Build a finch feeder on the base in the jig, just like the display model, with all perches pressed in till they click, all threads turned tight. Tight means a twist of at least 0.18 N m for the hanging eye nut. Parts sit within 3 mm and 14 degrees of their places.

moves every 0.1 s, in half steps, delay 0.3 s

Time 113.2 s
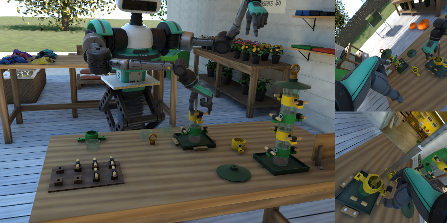C518 R537601547500600500596500527039t515510624i515583626m507545565r490543557l478541552e432550552 L592521585499600500493500600072t515512623i515394624m506457574r490460566l479461560e575538657

R497506499
R497510499503500501500
R496512500
R498510501503500501500
R498508501
R500508500
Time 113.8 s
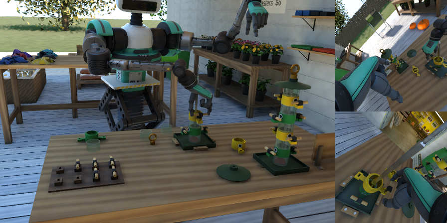C518 R537603547499600501596500527039t515510624i515583626m507545565r490543557l478541552e432551552 L592521585499600500493500600072t515512623i515394624m506457574r490460566l479461560e575538657

R500510500
R500510500
R500508500
R500506500
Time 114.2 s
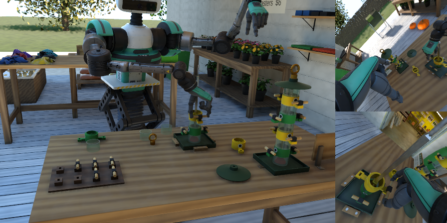C518 R536605547499600502596500527039t515510624i515583626m507545565r490543557l478541552e432552552 L592521585499600500493500600072t515512623i515394624m506457574r490460566l479461560e575538657

hold
hold
hold
Rt501504500i500496499
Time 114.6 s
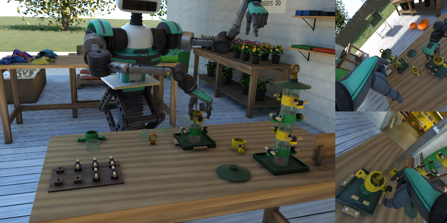C518 R536607547499600502596500527039t515510624i515583626m507545565r490543557l478541552e432553552 L592521585499600500493500600072t515512623i515394624m506457574r490460566l479461560e575538657

Rt500501500i500499500
Rt500499500i500501500
Rt500498500i500501500
Rt500498500i500502500
Rt500497500i500503500
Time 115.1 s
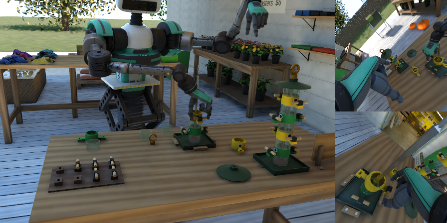C518 R536607547499600502596500527041t515509624i515584626m507545565r490543557l478541552e432553552 L592521585499600500493500600072t515512623i515394624m506457574r490460566l479461560e575538657

Rt500496500i500504500m500500501r500500501l500500501
Rt500497500m500499505r500500502l500500503
Rm500499507r501497504l500499503
Rt499500500i500501500m500499506r500498504l500500503
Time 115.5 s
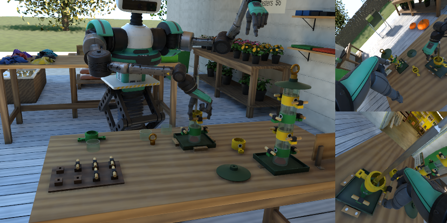C518 R536607547499600502596500527045t516506624i515587626m507545565r490543557l478541552e432553552 L592521585499600500493500600072t515512623i515394624m506457574r490460566l479461560e575538657

R498494501m500500504r500500502l500500503
R498478501r500500502
R490470498m500500502r500500502
R470476491r500500502l501500501e469484490
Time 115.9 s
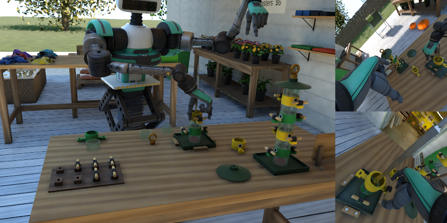C518 R536606547499600502596500527047t515504624i515589625m507543572r490541562l478540556e432553552 L592521585499600500493500600072t515512623i515394624m506457574r490460566l479461560e575538657

R451488484r500500502
R444496481r500500502
R451506484l500499501
R472516491r500500501
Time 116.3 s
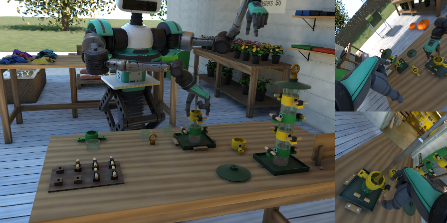C518 R531602545499600502596500527047t515504624i515589626m507543574r490541564l478540558e427550550 L592521585499600500493500600072t515512623i515394624m506457574r490460566l479461560e575538657

R490524498
R497528499
R496530500
R496530500
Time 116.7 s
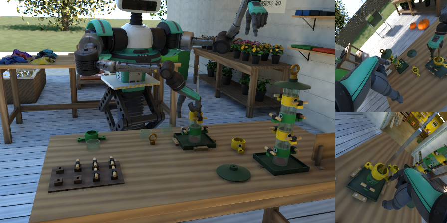C518 R525604543500600502596499527047t515504624i515589625m507543574r490540566l478539559e421552550 L592521585499600500493500600072t515512623i515394624m506457574r490460566l479461560e575538657

hold
hold
hold
R499532498
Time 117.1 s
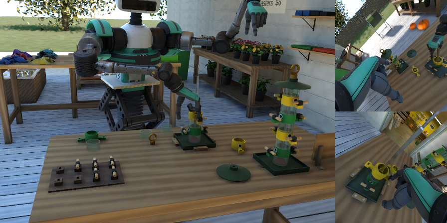C518 R524604543503600502596497527047t515504624i515589625m507543574r490540566l478539559e419553550 L591521585500600500493500600072t515512623i515394624m506457574r490460566l479461560e575538657

R497536499
R495536498
R493536499
R500534500
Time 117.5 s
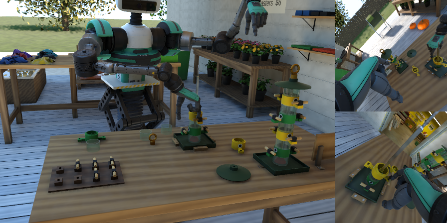C518 R524605543504600503596496527047t515504624i515589625m507543574r490540566l478539559e419554550 L592521585500600500493500600072t515512623i515394624m506457574r490460566l479461560e575538657

R505532502
R502532504i500497501
R497534503
R496534500i501499501
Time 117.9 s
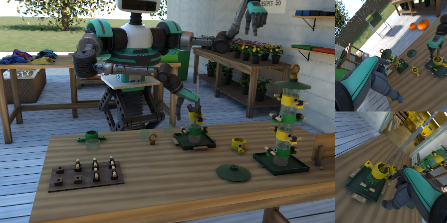C518 R525605543505600503596495527047t515504624i515590625m507543574r490540566l478539559e419554550 L591521585500600500493500600072t515512623i515394624m506457574r490460566l479461560e575538657

R497534497499500512500
hold
hold
Ri501497501
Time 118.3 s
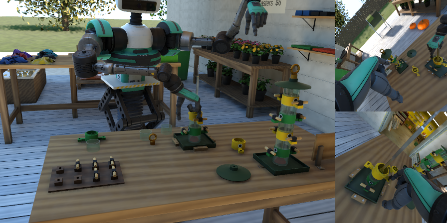C518 R524605543505600503596495527047t515504624i514590625m507543574r490540566l478539559e419554550 L591521585500600500493500600072t515512623i515394624m506457574r490460566l479461560e575538657

hold
R498528501
R503506501
R508480503t500501500i501496501e520474496
R507468501498502510500i502495501
R496464495497508503500i501498500
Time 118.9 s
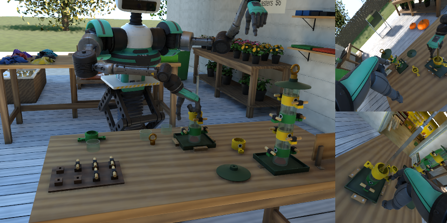C518 R524605543503600503596496527048t515504624i515590625m507543574r490540566l478539559e419554550 L592521585500600500493500600072t515512623i515394624m506457574r490460566l479461560e575538657

R466476478495518502500i499501499 L497498503
R440488459494528501500i499503499
R417504436491540500500
R403518425491550500500e404488505
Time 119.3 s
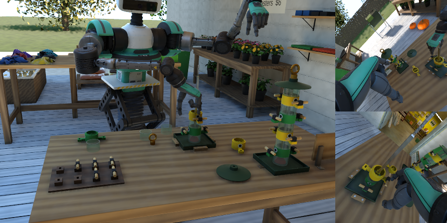C518 R523599541500600501598500521045t515505624i516586626m507543574r490540566l478539559e418549549 L592521585499600500493500600072t515512623i515394624m506457574r490460566l479461560e575538657

R398526418489556500500e406488511
R398530418487560501500e415490516
R401536419488562503500
R403538418489562505500
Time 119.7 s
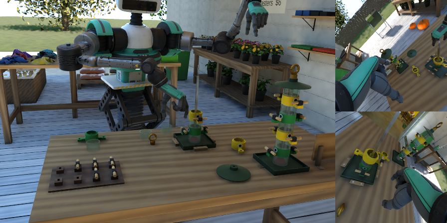C518 R504601526499600494599500488046t515505624i515588625m507543574r490540566l478539559e399547550 L592521585499600500493500600072t515512623i515394624m506457574r490460566l479461560e575538657

R404540418490562507500
R406540415489562509500
R406540415491560509500
R407540414491558509500e493508505
